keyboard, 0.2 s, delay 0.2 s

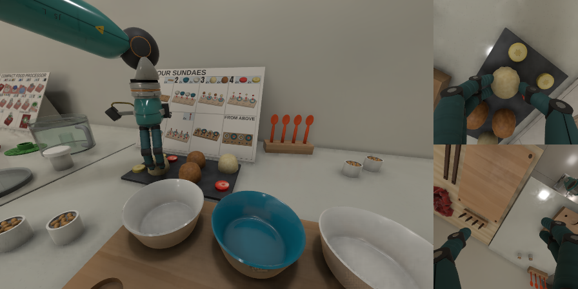R 528 -125 -72, 22 97 15, -94 25 -22, 112, tips 0 -65 145, 12 64 147, -12 63 147. L -148 177 346, 1 100 -1, -25 1 97, 38, tips 0 28 145, 12 -26 146, -12 -28 147. Base. Head 16 22. Camera 222, 0 37 93, 100 0 0

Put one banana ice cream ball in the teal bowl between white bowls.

L> r16 x15
